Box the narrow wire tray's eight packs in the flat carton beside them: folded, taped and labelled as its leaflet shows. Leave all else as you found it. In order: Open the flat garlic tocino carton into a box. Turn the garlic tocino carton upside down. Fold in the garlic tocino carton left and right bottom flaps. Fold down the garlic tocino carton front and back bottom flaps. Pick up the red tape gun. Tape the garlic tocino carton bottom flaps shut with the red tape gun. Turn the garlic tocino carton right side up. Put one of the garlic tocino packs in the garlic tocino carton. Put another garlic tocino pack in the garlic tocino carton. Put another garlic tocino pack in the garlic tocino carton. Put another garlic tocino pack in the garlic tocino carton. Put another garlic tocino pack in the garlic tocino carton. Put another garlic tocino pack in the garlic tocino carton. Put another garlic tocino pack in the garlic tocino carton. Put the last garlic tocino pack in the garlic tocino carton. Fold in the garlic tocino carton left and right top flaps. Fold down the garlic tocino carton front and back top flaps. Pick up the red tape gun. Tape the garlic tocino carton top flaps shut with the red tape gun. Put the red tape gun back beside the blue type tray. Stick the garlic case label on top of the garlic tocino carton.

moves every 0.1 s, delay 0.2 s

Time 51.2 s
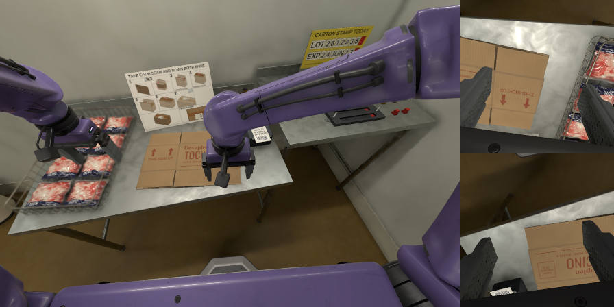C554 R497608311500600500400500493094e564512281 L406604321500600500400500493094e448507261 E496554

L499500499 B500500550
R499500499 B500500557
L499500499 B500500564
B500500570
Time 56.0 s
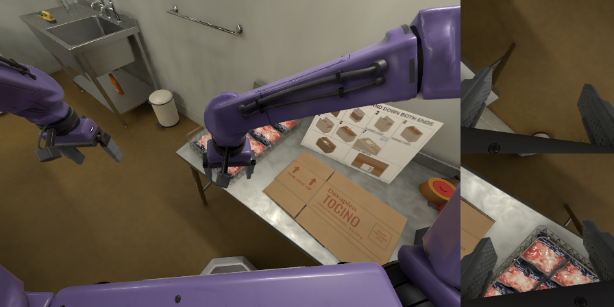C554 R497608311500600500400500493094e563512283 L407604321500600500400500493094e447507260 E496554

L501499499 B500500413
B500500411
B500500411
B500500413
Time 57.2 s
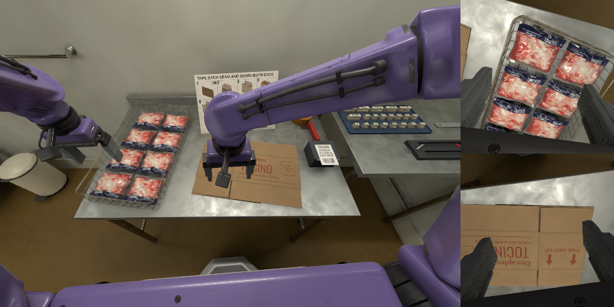C554 R497608311500600500400500493094e563512283 L407604321500600500400500493094e447507260 E496554

L498500499 B500500468
R499500500 B500500478
B500500487
R498500500 L499500499
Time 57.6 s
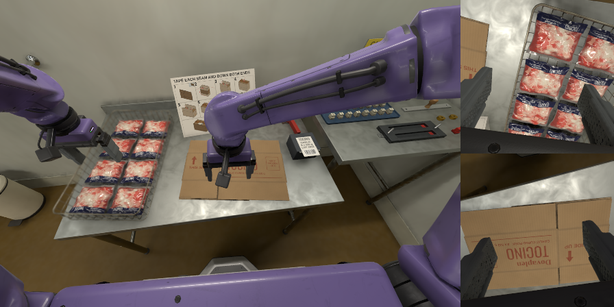C554 R497608311500600500400500493094e564512282 L406604321500600500400500493094e448507261 E496554

hold
L499500499
hold
hold
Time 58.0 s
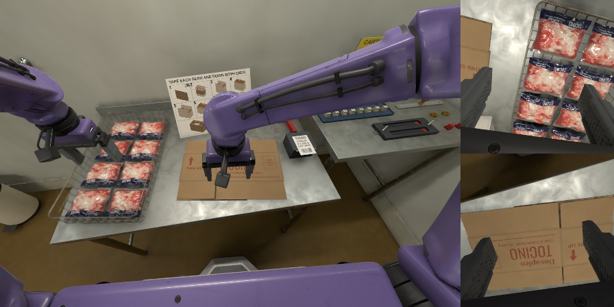C554 R497608311500600500400500493094e564512281 L406604321500600500400500493094e448507261 E496554

hold
R516517514499500502500 L507519511498513494493
R532533528498501503500 L514539521496526489485
R546548540497502505500 L521557531496538487500
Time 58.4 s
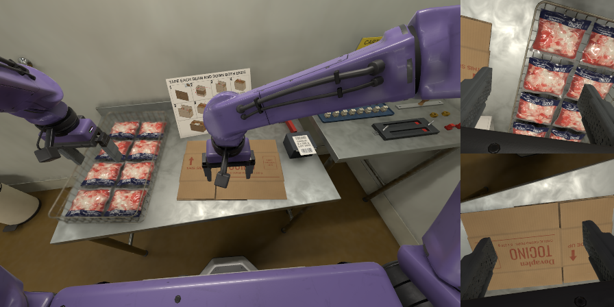C554 R497608311500600500400500493094e564512281 L406604321500600500400500493094e448507261 E496554

R550552546497502505500e534530530 L524564536497542489492
R551553546498502506500e536535529 L526564536500544493500
R552553544499501505500e536538527 L527563534503545496492
R552552542500501506500 L528561533506545499500
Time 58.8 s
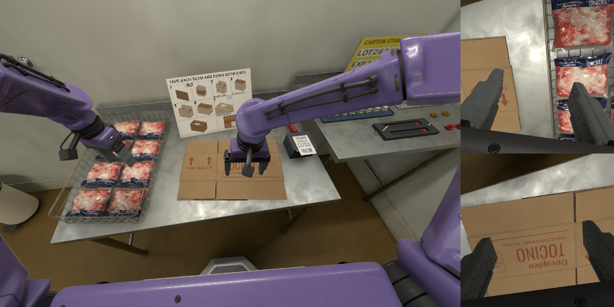C554 R509621321495600497400495494094e572518289 L412619329511599494404513526071e436512273 E496554

R551552542500502506500 L528560533507545500494
R551552544501502506500 L528559534508545500500e502542536
R551553546501503505500 L529559535508545501500
R552552546502502505500 L530558535509545501500
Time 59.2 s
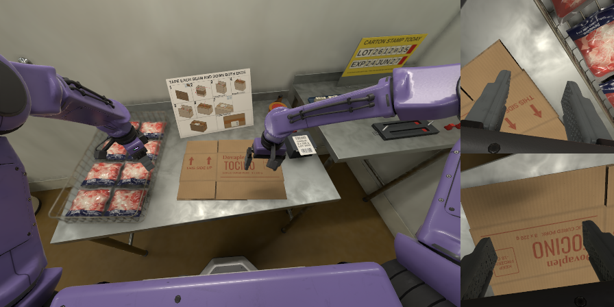C554 R527640338487599496401487496094e583531298 L421641342510599492435513574057e430525288 E496554

R550553544503503505500e525552511 L529558533509544501500
R543559537503502504500e517553511 L525563528508538501500
R532562528503502503500e508553512 L519566521507529501500
R518548517 L512551513505517501500
